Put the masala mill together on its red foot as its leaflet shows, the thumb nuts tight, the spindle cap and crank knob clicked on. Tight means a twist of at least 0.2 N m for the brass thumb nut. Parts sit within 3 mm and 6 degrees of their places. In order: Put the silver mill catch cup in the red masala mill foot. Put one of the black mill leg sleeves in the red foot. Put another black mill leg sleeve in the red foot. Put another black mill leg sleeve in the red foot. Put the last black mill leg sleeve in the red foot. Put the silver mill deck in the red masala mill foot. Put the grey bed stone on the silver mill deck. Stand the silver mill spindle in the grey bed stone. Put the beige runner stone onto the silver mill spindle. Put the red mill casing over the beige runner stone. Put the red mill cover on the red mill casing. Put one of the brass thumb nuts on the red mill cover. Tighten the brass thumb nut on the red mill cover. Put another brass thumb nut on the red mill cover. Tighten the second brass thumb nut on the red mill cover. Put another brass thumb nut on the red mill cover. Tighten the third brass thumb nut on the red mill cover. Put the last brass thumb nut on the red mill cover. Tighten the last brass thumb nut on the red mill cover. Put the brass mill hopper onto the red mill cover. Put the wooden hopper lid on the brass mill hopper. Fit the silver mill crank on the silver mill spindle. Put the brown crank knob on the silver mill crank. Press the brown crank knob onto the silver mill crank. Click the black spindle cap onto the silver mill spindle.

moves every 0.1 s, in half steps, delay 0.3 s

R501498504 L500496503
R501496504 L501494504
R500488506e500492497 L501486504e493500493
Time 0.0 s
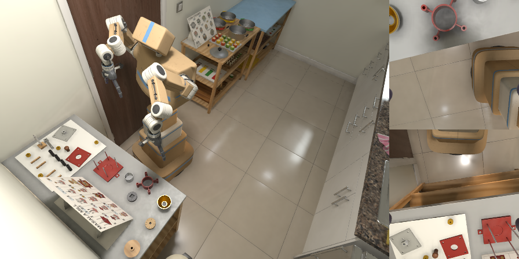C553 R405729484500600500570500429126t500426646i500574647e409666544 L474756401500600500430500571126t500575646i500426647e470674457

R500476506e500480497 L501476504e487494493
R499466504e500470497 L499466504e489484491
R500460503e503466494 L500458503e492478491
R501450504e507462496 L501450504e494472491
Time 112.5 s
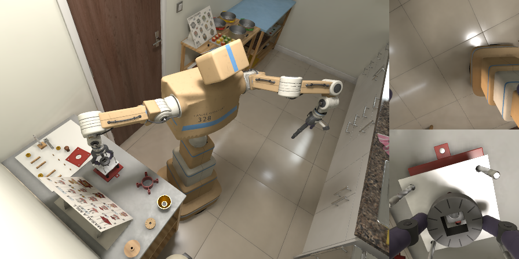C553 R397800404500600500579500561052t500466646i500535646e416682383 L676728426500600500414500449126t500575646i500426647e623654431

R500508503
R500508503
R503508503
R503508503
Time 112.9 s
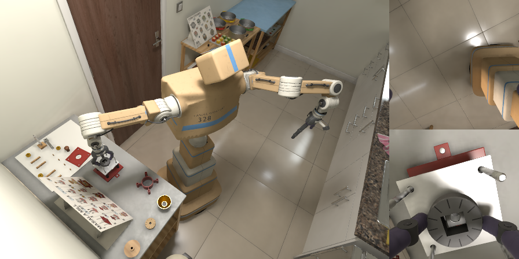C553 R397802403500600500579499561052t500466646i500535646e416684383 L676728426500600500414500449126t500575646i500426647e623654431

R500506503
hold
hold
hold
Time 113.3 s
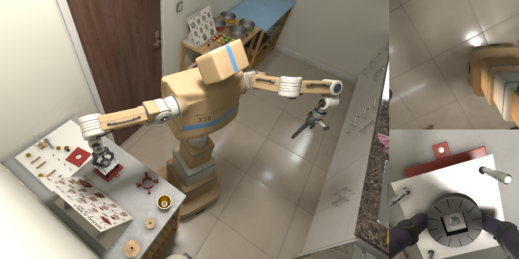C553 R397804403500600500579500561052t500466646i500535646e416686383 L676728426500600500414500449126t500575646i500426647e623654431

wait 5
Rt500507499i500490498
Rt500501500i500499500
Rt500498500i500502500
Rt500496500i500504500
Rt500491500i500508500
Rt500491500i500508500
Rt500495500i500505500
Ri500501500
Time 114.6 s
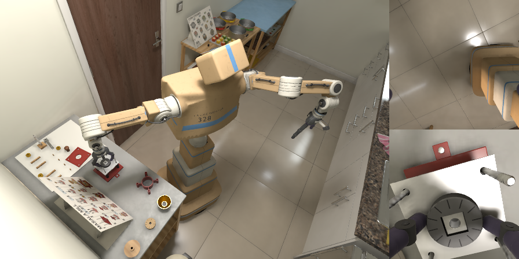C553 R397805404500600500579500561059t500463646i500538647e416687383 L676728426500600500414500449126t500575646i500426647e623654431

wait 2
R501474501t500511500i500489500
R501448501t500512500i500488500
R500424503t500512500i500488500
R500414503t500512500i500488500
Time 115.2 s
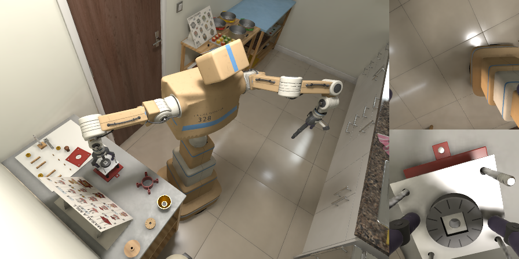C553 R397805404500600500579500561071t500456646i500544647e416687383 L676728426500600500414500449126t500575646i500426647e623654431

R500422503t500512500i500488500
R501442501t500502499i500496499
R500468503t500505499i500491498
R500488503t500502500i500498500
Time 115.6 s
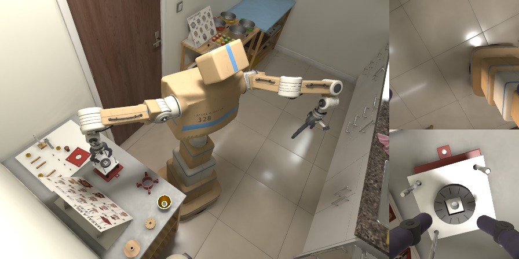C553 R397790403500600500579500561043t500471646i500530647e419673383 L676728426500600500414500449126t500575646i500426647e623654431

Rt500507499i500492498
Rt500501501i500499501
R501498504t500502499i500496499
Rt500498501i500502501
